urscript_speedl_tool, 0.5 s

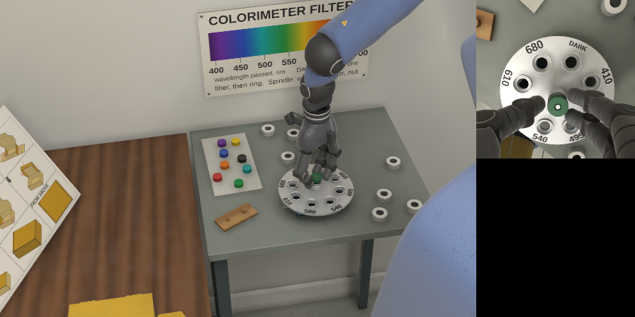R 128 1138 1288, 0 100 0, 67 0 75, 26, tips 0 -25 177, 15 23 178, -15 23 178. Camera 1226, -3 64 77, 100 5 0

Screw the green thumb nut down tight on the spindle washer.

speedl(in_tool([0.001, -0.001, 0.000, 0.00, 0.00, 0.15]), a=5)
rq_move(250)
set_thumb([0.000, 0.011, 0.000])
set_index([0.000, -0.009, 0.000])
set_middle([0.000, -0.012, 0.000])
